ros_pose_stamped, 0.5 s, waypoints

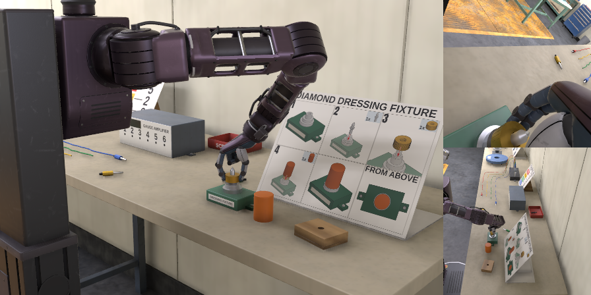R 417 -67 919, -1 -1 -100, -41 91 0, 29, tips 12 19 104, 20 60 106, 5 60 105, -8 36 47, -18 35 43. Base. Camera -504 -943 1322, 69 68 -25, 71 -71 0
pose: {position: {x: 0.4165, y: -0.0671, z: 0.9186}, orientation: {x: 0.209, y: -0.978, z: 0.003, w: 0.004}}
gripper: {position: 0.0285}
thumb: {thumb_x: 0.0120, thumb_y: 0.0187, thumb_z: 0.1041}
index: {index_x: 0.0201, index_y: 0.0598, index_z: 0.1056}
middle: {middle_x: 0.0054, middle_y: 0.0597, middle_z: 0.1054}
ring: {ring_x: -0.0084, ring_y: 0.0360, ring_z: 0.0472}
little: {little_x: -0.0183, little_y: 0.0352, little_z: 0.0430}
base: {forward: 0.0000, left: 0.0000, turn_left: 0.000}

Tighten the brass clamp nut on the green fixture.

pose: {position: {x: 0.4155, y: -0.0673, z: 0.9191}, orientation: {x: 0.042, y: -0.999, z: 0.001, w: 0.003}}
gripper: {position: 0.0133}
thumb: {thumb_x: 0.0150, thumb_y: 0.0313, thumb_z: 0.1016}
index: {index_x: 0.0187, index_y: 0.0520, index_z: 0.1039}
middle: {middle_x: 0.0055, middle_y: 0.0533, middle_z: 0.1034}
ring: {ring_x: -0.0086, ring_y: 0.0358, ring_z: 0.0469}
little: {little_x: -0.0180, little_y: 0.0352, little_z: 0.0430}
base: {forward: -0.0002, left: -0.0002, turn_left: 0.000}
